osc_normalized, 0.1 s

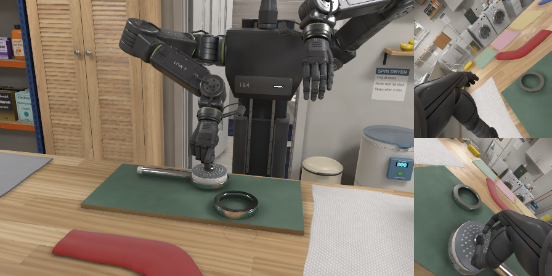R 547 -115 56, 0 0 -100, 100 -4 0, 16, tips 14 19 91, 15 57 92, 5 37 53, -9 35 47, -18 35 43. L 578 104 267, -1 0 -100, -100 2 1, 81, tips 13 26 93, 18 -105 95, 3 -104 96, -11 -105 92, -25 -102 74. Camera 1423 20 446, -93 -15 -33, -17 99 2

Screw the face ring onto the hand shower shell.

[-0.007, -0.107, 0.024, 0.000, 0.000, 0.000, 0.28, -0.007, -0.009, 0.000, -0.003, 0.011, -0.003, 0.000, -0.001, 0.014, 0.000, -0.003, 0.016, 0.000, -0.006, 0.013, 0.052, -0.089, -0.116, 0.002, 0.001, -0.016, -1.00, 0.000, 0.026, -0.014, 0.000, -0.013, -0.005, 0.000, -0.008, -0.004, 0.000, 0.000, 0.000, 0.000, 0.000, 0.000]
